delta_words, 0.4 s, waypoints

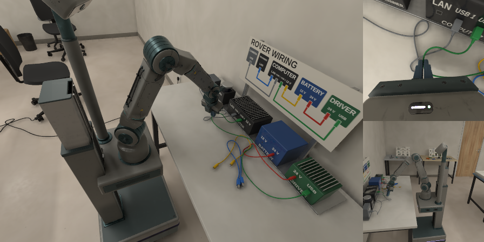R 215 685 825, 25 93 28, 75 0 -67, 3. Base. Camera 1540, 3 67 74, 100 -4 0

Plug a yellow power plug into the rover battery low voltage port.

R down 14 away 9 cw 5 open 17 B500500500
